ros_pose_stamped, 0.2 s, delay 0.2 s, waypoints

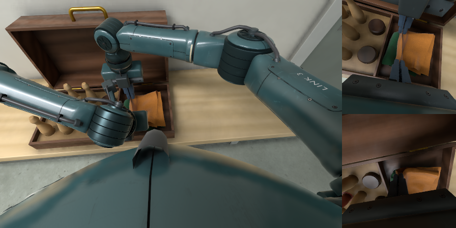R 479 100 898, 0 -1 -100, 3 -100 1, 2. L 372 90 901, 58 2 -81, 2 -100 -1, 3. Base. Head -5 55. Camera 101 -6 1307, 57 -5 -82, -9 -100 0
right_pose: {position: {x: 0.4789, y: 0.1002, z: 0.8984}, orientation: {x: 1.000, y: 0.017, z: -0.001, w: 0.005}}
right_gripper: {position: 0.0021}
left_pose: {position: {x: 0.3720, y: 0.0903, z: 0.9009}, orientation: {x: -0.952, y: -0.010, z: -0.306, w: 0.009}}
left_gripper: {position: 0.0033}
base: {forward: 0.0000, left: 0.0000, turn_left: 0.000}
head: {pan: -0.089, tilt: 0.960}

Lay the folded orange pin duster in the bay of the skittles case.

right_pose: {position: {x: 0.4790, y: 0.1011, z: 0.8984}, orientation: {x: 1.000, y: 0.017, z: -0.001, w: 0.005}}
right_gripper: {position: 0.0000}
left_pose: {position: {x: 0.3723, y: 0.0907, z: 0.9012}, orientation: {x: -0.952, y: -0.010, z: -0.305, w: 0.009}}
left_gripper: {position: 0.0052}
base: {forward: 0.0000, left: -0.0008, turn_left: 0.000}
